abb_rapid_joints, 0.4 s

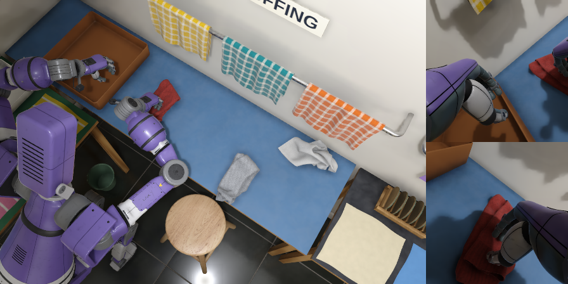R joints 117 17 -71 99 44 -96 70, 596 21 814, 0 0 -100, 100 0 0, 28, tips 15 25 125, 21 68 125, 4 69 125, -13 69 121. L joints 140 62 -79 116 70 -73 47, 581 203 933, 17 -3 -98, -97 17 -17, 28, tips 15 -25 124, 21 -68 125, 4 -68 125, -12 -69 122. Torso joints 217. Base. Camera 208 -553 2126, 30 19 -93, 57 -82 1
T_ROB_R: MoveAbsJ [116.9,17.3,-70.9,98.8,44.1,-96.5,70.3], vmax, fine, tool0;
T_ROB_R: g_MoveTo 28.1;
T_ROB_R: Set_thumb [15.1,25.4,124.6];
T_ROB_R: Set_index [21.1,68.3,125.3];
T_ROB_R: Set_middle [4.1,68.7,124.9];
T_ROB_R: Set_ring [-12.5,68.8,121.5];
T_ROB_L: MoveAbsJ [139.8,61.9,-79.5,115.9,70.0,-72.6,47.1], vmax, fine, tool0;
T_ROB_L: g_MoveTo 28.1;
T_ROB_L: Set_thumb [15.4,-25.1,124.3];
T_ROB_L: Set_index [20.8,-68.2,125.1];
T_ROB_L: Set_middle [4.2,-68.3,125.4];
T_ROB_L: Set_ring [-12.3,-69.0,121.5];
Set_torso [216.7];
Set_base [0.0,0.0,0.0];

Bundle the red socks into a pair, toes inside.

T_ROB_R: MoveAbsJ [116.4,17.3,-71.1,98.9,43.7,-96.2,70.4], vmax, fine, tool0;
T_ROB_R: g_MoveTo 28.2;
T_ROB_R: Set_thumb [15.2,25.3,124.6];
T_ROB_R: Set_middle [4.1,68.8,124.9];
T_ROB_R: Set_ring [-12.5,68.8,121.4];
T_ROB_L: MoveAbsJ [139.8,62.1,-79.4,116.0,70.0,-72.6,47.0], vmax, fine, tool0;
T_ROB_L: g_MoveTo 28.3;
T_ROB_L: Set_thumb [15.4,-25.2,124.3];
T_ROB_L: Set_index [20.6,-68.4,125.0];
T_ROB_L: Set_middle [4.3,-68.3,125.5];
T_ROB_L: Set_ring [-12.2,-69.3,121.2];
Set_base [-0.1,0.0,0.0];
